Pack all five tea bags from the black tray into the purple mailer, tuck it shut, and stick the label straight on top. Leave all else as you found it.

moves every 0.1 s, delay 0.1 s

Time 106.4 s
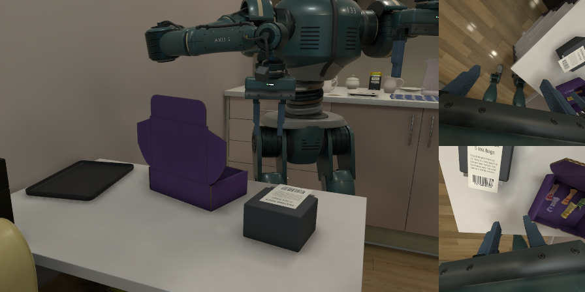C515 R529549462499600500400499507042e464499499 L604516448499600500401500486110e662471494

R527482487500487500500
R518489492500492499500
R508495496499496499500
R502498499499499500500
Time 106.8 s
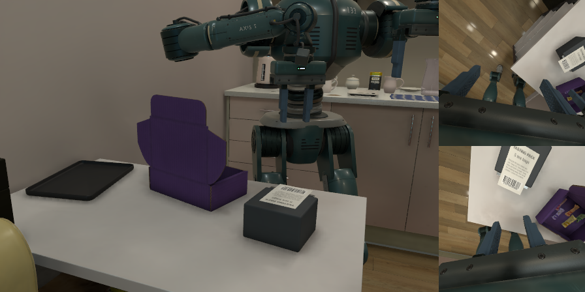C515 R541541456500600501401500487042e474498488 L604516448499600500401499486110e662471494

hold
hold
B500500499
B500500494
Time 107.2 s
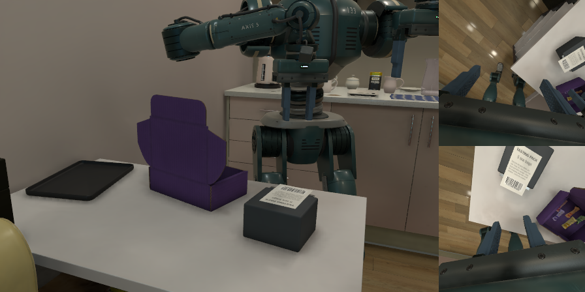C515 R541541456499600500401499486042e475498488 L604516448499600500401499486110e662471494

B500500483
B500499469
B500498457
B500498447
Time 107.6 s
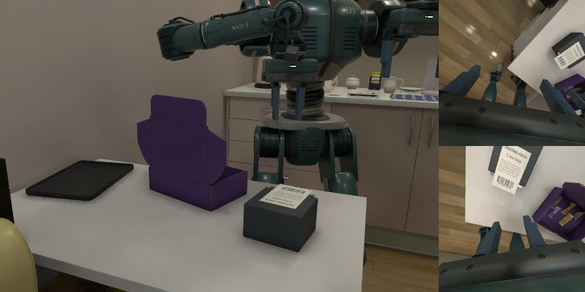C515 R534541459499600500400499493042e471498493 L596516446499600500400499493110e659471490

B500498438
B500498431
B500498426
B500498424
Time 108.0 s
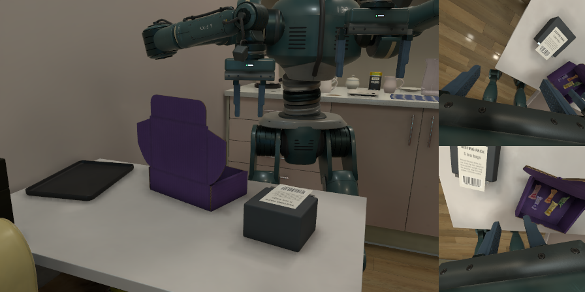C515 R512541469499600500401499512042e458498513 L571516445499600500401499512110e642471477

B500498424
B500498425
B499498428
B499498435
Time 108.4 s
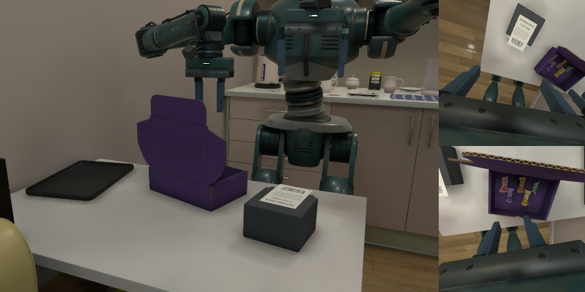C515 R490541486500600500406500534042e447498541 L542516449500600501406500534110e618471464

B500498443
B501499452
B500499463
B500500475
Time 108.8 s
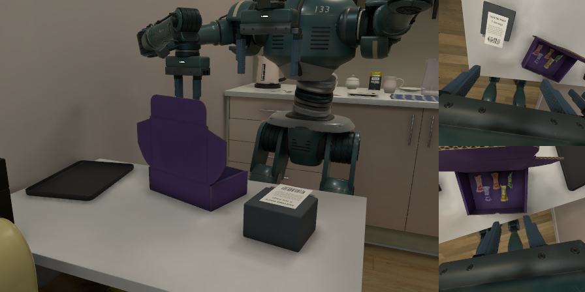C515 R477541501500600500413500549042e443498565 L522516456500600500413500549110e598471458

B500500488
hold
hold
hold
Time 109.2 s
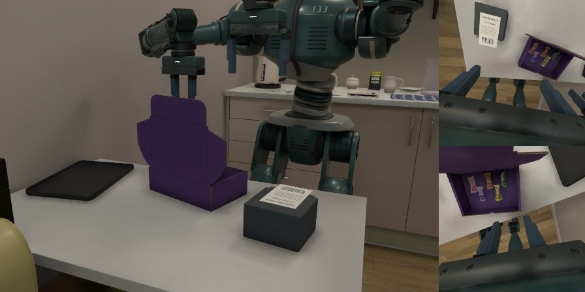C515 R475541504500600500414500552042e443498571 L518516458500600500415500552110e593471457

hold
R498501500499498500493 L500502499500502501460
R496501500497495500500 L499504499500505502460
R493502500495491499500 L499507498499510504460
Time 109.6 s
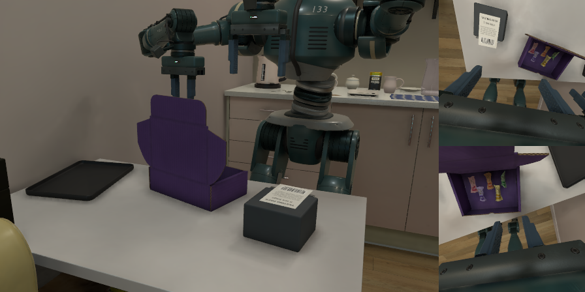C515 R474541504500600499413500550034e443498571 L518516458499600500416499554100e593471457

R490502500493487499500 L498509497498513506460
R488503500492485499500 L498511497499515507460
R487503500492484499500 L498512497499516507460
R487503500492484499500 L498512497498517508466
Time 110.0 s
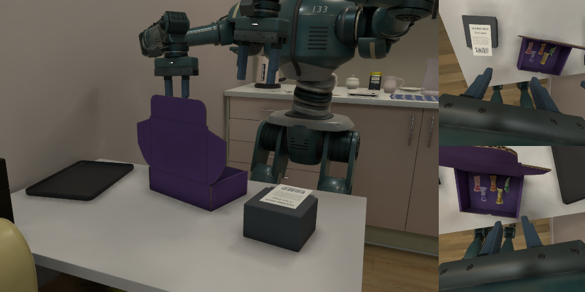C515 R470542504503599489405506532035e442499578 L517520457490599500428493569064e597475455

R487503501491484499500 L498511497499517508500
R488503501491484499500 L498511497499517507500
R488503501491483499500 L498512497499517507500
R488503500492483499500 L498512497498516508500
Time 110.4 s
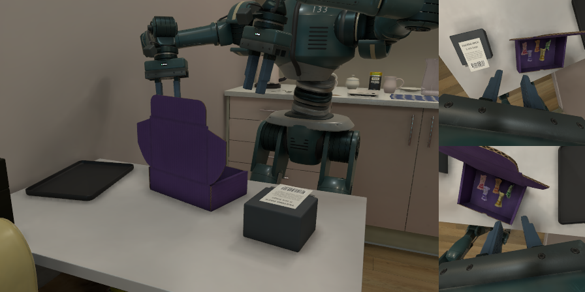C515 R465544504509597478401510507035e441499587 L516525456479598502450487586035e602480454

R487503500492484499500 L498511497498516508500
R487503501491484499500 L498511497499517507500e510510498
R488503502491484499500 L498511498499517507500e509508499
R488503501492484499500 L498512498499516507500
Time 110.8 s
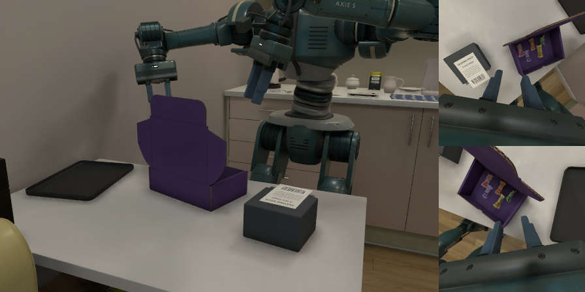C515 R459545504517593469403512481035e441499595 L516530454469595507474485595035e607486453

R488503501492484499500 L498512498499516508500
R488502501491484499500 L498511497499517508500
R488502502491484499500 L499511498498517507500
R489503502492483499500 L499511498498516507500
